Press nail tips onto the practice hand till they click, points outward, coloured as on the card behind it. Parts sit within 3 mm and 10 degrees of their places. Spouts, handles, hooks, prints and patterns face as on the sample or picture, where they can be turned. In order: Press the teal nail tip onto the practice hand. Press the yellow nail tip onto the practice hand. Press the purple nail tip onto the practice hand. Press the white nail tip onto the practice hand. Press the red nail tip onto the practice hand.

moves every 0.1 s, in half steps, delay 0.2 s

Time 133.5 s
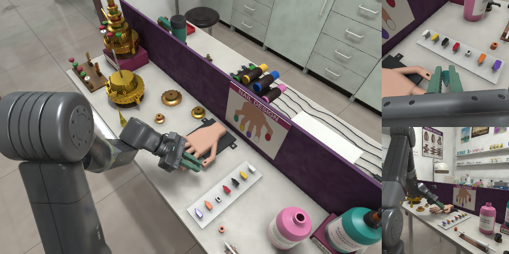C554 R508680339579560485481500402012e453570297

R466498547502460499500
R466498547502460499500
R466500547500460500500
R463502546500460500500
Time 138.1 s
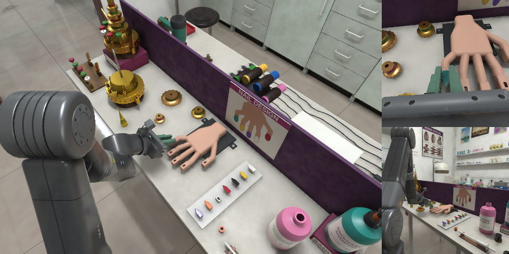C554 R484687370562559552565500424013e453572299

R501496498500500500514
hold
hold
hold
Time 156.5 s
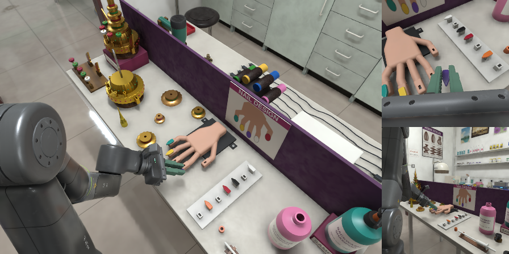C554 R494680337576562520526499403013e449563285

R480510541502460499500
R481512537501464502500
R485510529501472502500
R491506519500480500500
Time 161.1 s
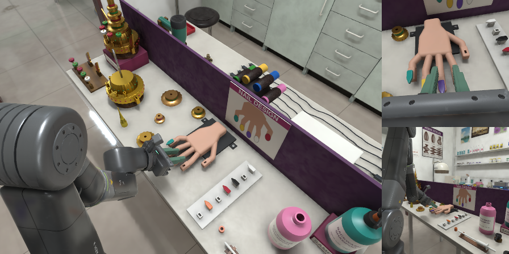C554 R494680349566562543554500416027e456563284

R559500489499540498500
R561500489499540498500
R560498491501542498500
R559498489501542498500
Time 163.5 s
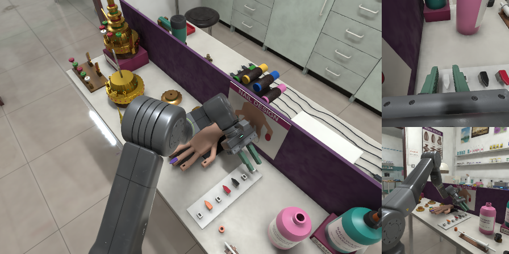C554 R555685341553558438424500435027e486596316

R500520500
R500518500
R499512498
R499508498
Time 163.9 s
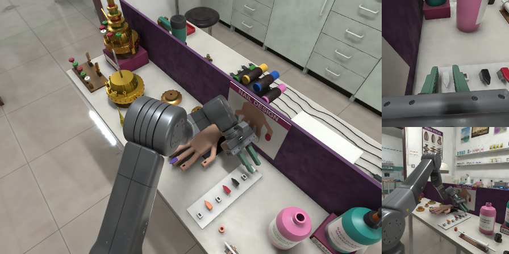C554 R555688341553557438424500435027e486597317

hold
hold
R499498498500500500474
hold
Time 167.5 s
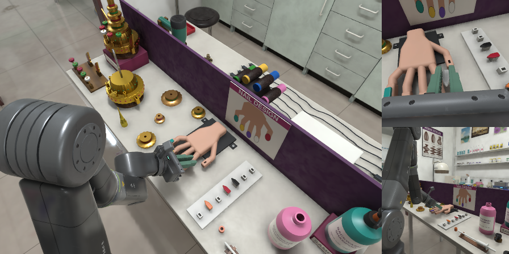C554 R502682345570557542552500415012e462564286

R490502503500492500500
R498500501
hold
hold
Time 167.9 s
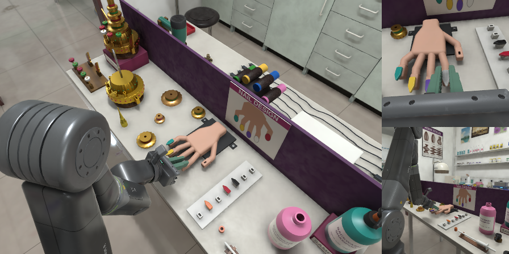C554 R496684345563557553564500423012e464564285

R499502498
R499508498
R499510498
R501508498
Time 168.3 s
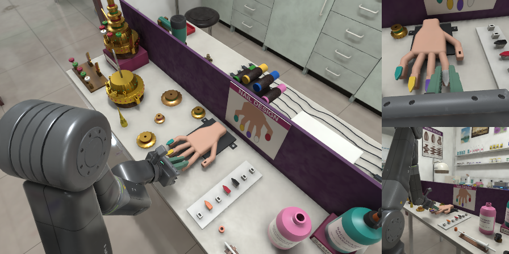C554 R496684345563557553564500424012e464564285

R501508498
R502510499501498502500
hold
hold
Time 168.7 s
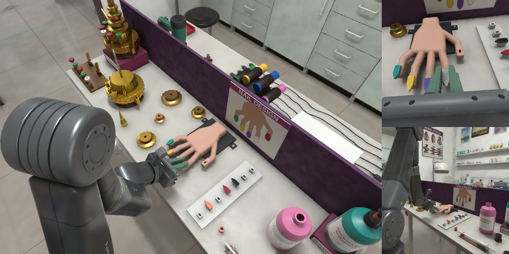C554 R496686345563557553565500424012e464565288

hold
R502516499
R504524501
R505528503
R505530503
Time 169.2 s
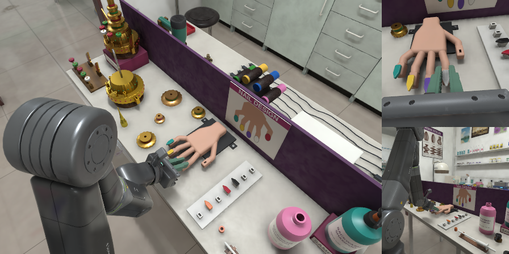C554 R496686345563556554565501424012e465566288

R505532503
hold
hold
R507524502
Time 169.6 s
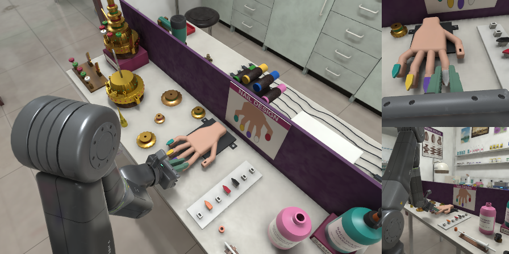C554 R496687345563555555565501424012e466567291

hold
hold
R504514501
R502504499
R502500499
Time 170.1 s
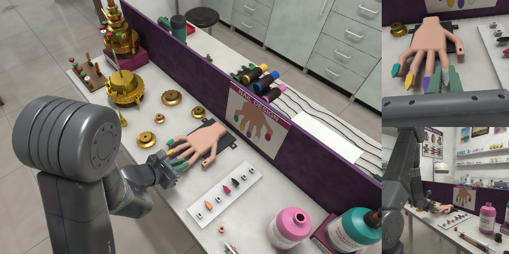C554 R496687345563555555565501424012e466567290

R501498498
hold
hold
R501498498500502500514
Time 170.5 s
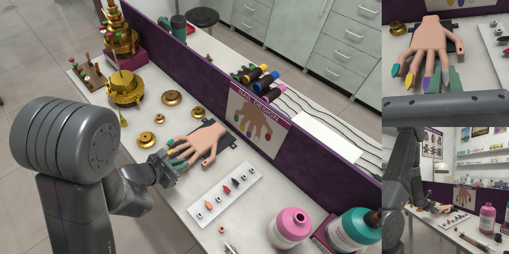C554 R496687345562557554565500424012e466566289

hold
hold
hold
hold
hold
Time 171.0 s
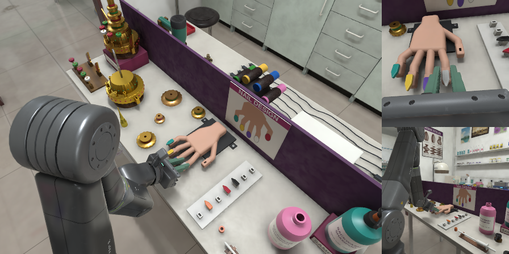C554 R496687345562557553565500424027e465566289

R500494500
R500486500
R501478498500502500500
R507470494500508500500
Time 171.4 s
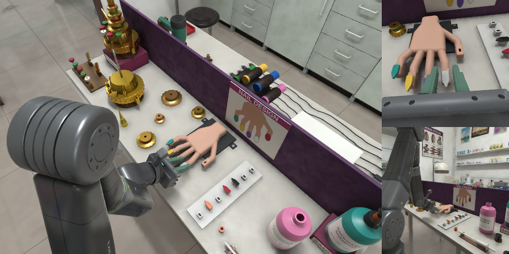C554 R496686345563557553565500424026e465566288

R516470489500518500500
R524478483500530500500
R529490479500536500500
R531496479500540500500
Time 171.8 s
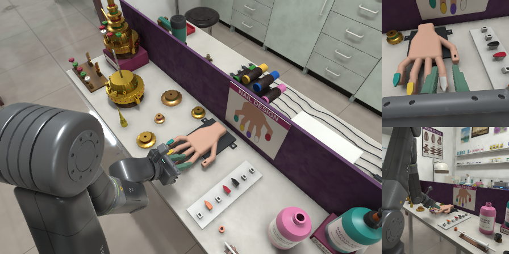C554 R499681344567557547557500418026e462563283

R533498476498540501500
R533500476498540501500
R533500476500540500500
R531500477500542500500
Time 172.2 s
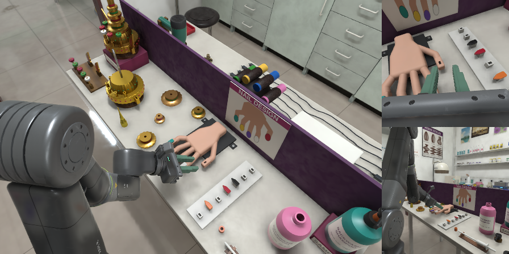C554 R506680339577558526532500405026e458564285

R531500477500542500500
R533498476500540500500
R533498476500540500500
R533500478500540500500
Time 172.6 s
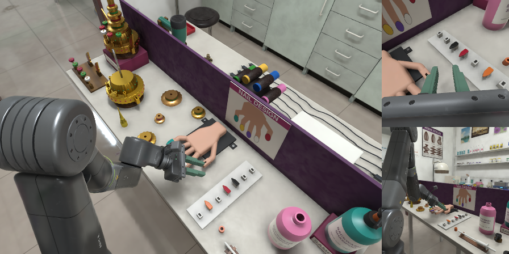C554 R512680335581559502502500400026e457566290

R531500479500540500500
R531498477500540500500
R531498477500540500500
R531502477500540500500
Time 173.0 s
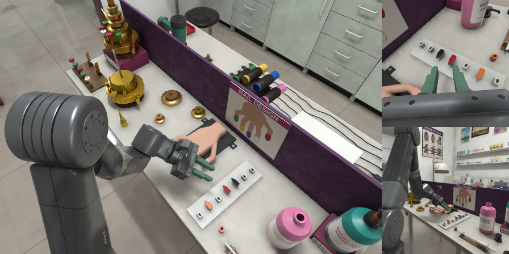C554 R519680330578559478473500404026e459569295

R531508477500540500500
R531512477500540500500
R531516479500538500500
R529518479500538500500
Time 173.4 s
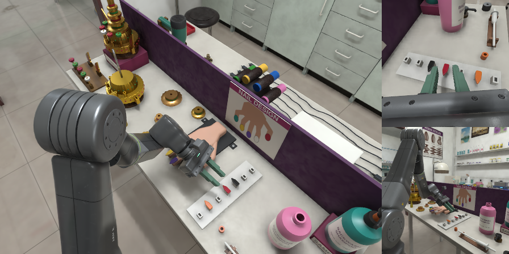C554 R526681326568559457446500416026e464573300

R524514481502532499500
R517510487502524499500
R510506491500514500500
hold
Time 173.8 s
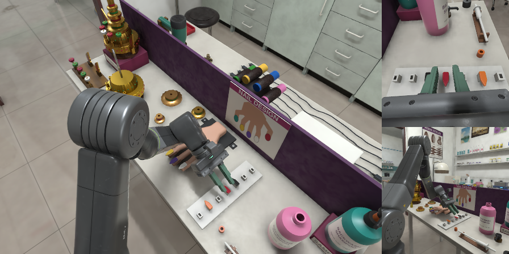C554 R532685322555560441427500432026e472579305

hold
hold
R499508498
R499516498
R499520498
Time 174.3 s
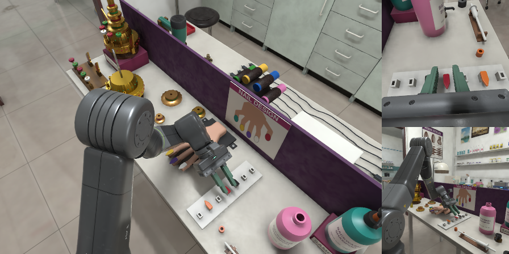C554 R532685321552560439424500435026e474580306

R499516498
R499512498
R500508500
hold
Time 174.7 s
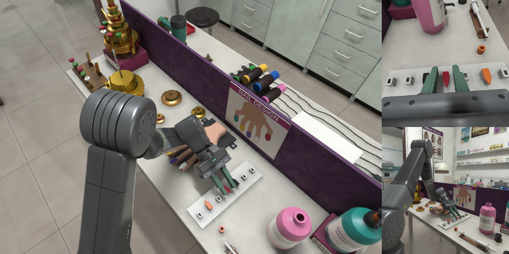C554 R532689321552559439424500435026e474582308

hold
R499498498502500499474
hold
hold
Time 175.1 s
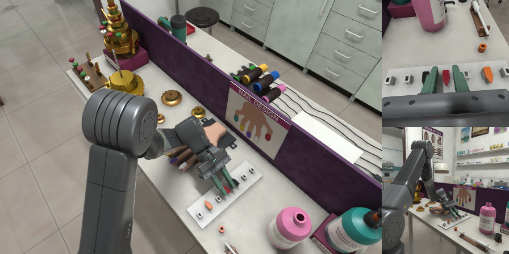C554 R532690321552560439424500435026e474583309

hold
hold
hold
hold
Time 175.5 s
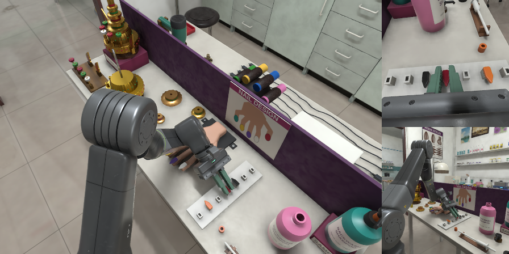C554 R532690321552560439424501435012e474583309

hold
R499488498
R499476498
R496464501500494500500
R495458505500486500500
R491460513500476500500
R488472518500468500500
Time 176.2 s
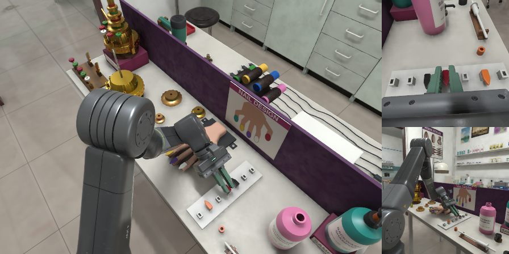C554 R532686322553560440425501434012e473580306

R485484521500462500500
R485494521500460500500
R486498523500460500500
R486500523500460500500
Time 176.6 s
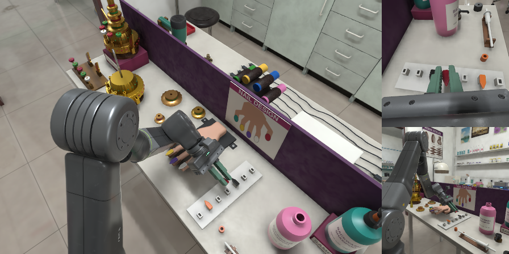C554 R530680325565560453441500419012e468574301

R486500523500460500500
R486500523501460502500
R485498521501460502500
R485498521502460499500
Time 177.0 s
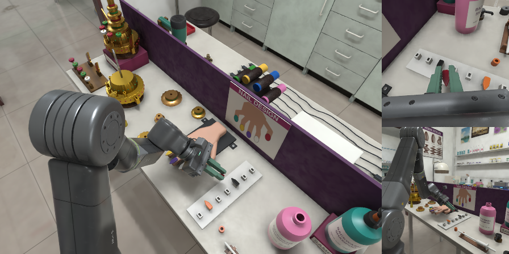C554 R527680331576559474467500406012e464571297

R483500521502460499500
R484500523500460500500
R486498523500460500500
R486498523500460500500
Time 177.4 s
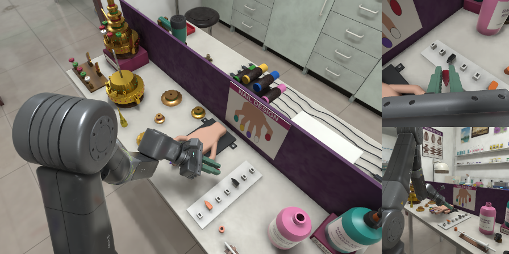C554 R523680336580559497496500400012e463568292

R486500523501460502500
R484502523501460502500
R484504523502460499500
R484508523502460499500
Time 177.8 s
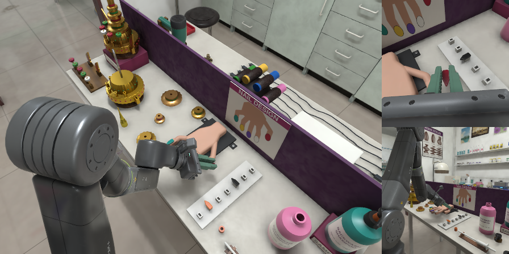C554 R520680341578560520525500403012e466565287

R486512523500460500500
R485512521500462500500
R488510516501472502500
R492508509501480502500
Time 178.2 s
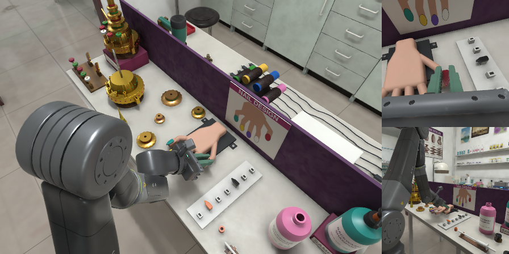C554 R517682346569559542552500415012e471565284

hold
R498500501
hold
R500498500
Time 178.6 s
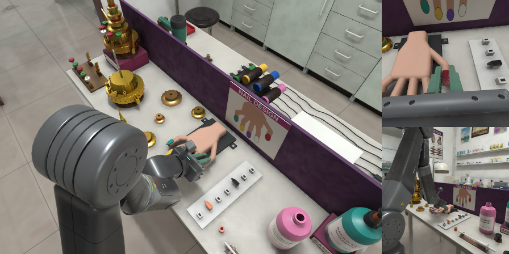C554 R515684348561560552565500424012e476565282

hold
R499502498
R499508498
R499510498
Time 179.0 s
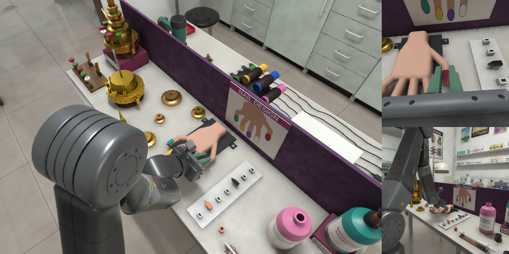C554 R515684349561560552565500424012e476565282

R499508498
R499506498
R499508498
R499508498
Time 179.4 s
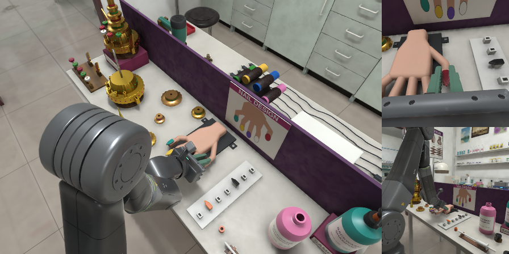C554 R515685349561559552565501424012e476566284

hold
hold
R502516499
R504524501
R505528503
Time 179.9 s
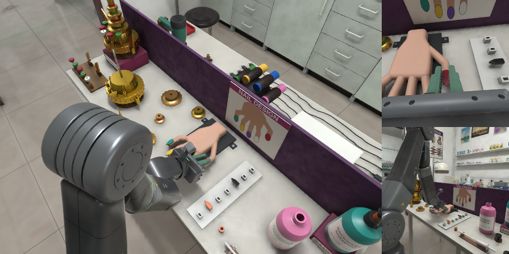C554 R515686349561559552565501424012e477566284

R505530505
R505532505
hold
hold
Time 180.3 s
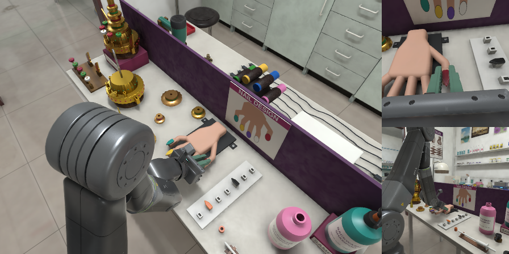C554 R515686349562558553565501424012e478567286

hold
hold
hold
R504514501
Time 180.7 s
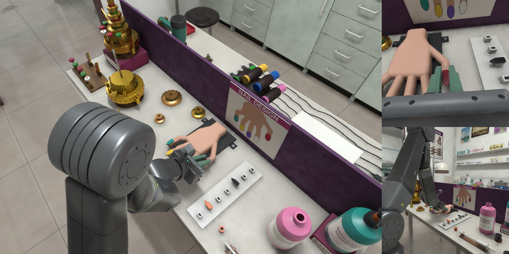C554 R515687349562558553565501424012e478568287

R502504499
R500498500
R499496498
hold
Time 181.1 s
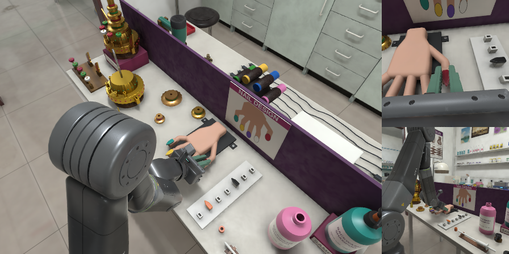C554 R515687349562559553565501424013e478567286

hold
R501496498500500500514
hold
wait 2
R499496498
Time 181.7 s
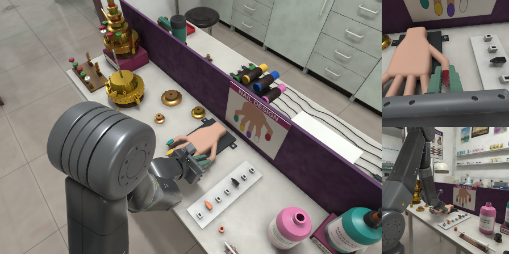C554 R515687349561560552565501424012e478567285

hold
R498496499
R499490498
R491480492
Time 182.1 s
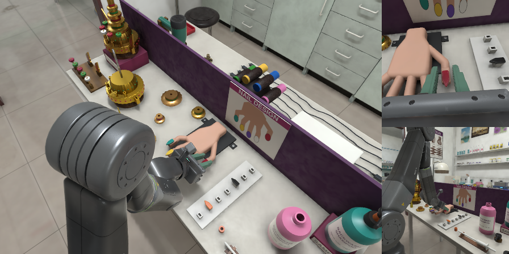C554 R515687349561560552565501424026e477567285

R479470485
R459462474
R439460461
R428460452
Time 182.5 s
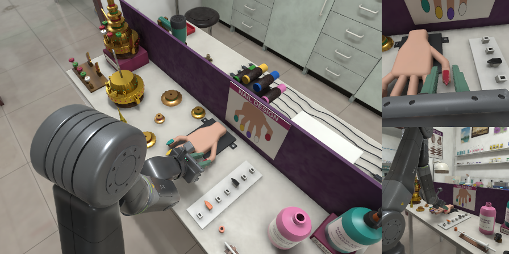C554 R513683347561560552565501424026e474564281

R423460449
R424462451
R429466454
R443476462
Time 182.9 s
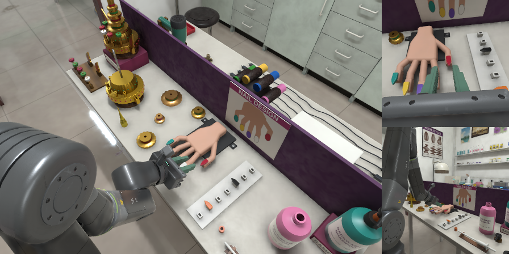C554 R499675338561559552565501424026e462557269

R462488476
R482496487
hold
hold
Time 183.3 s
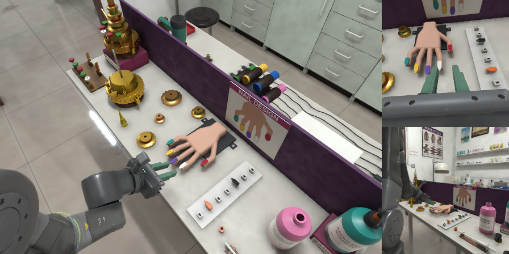C554 R486669330561559552565501424026e454554258

R500500500
hold
hold
hold
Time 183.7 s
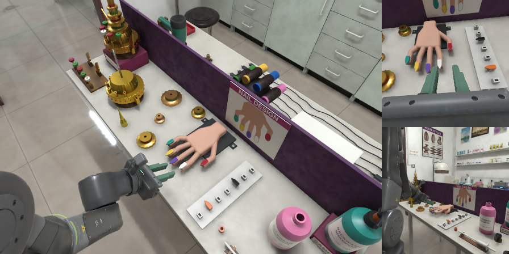C554 R486669330561560552565500424026e453554258

hold
hold
hold
hold
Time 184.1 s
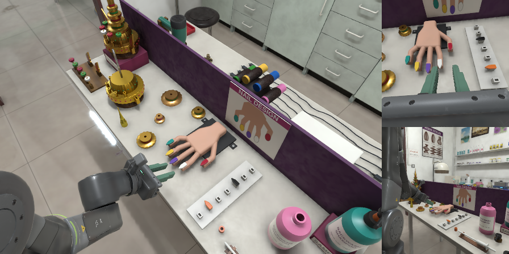C554 R485669330561560552565500424026e453554258

done
